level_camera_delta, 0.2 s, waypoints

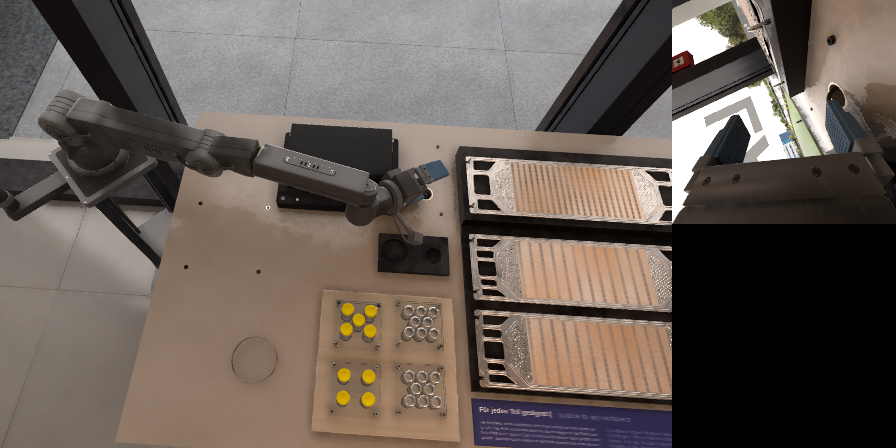R 210 811 496, 82 27 51, -31 95 0, 94. Camera 1787, 1 90 44, 100 -1 0

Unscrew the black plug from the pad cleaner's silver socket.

R500511499498501500501
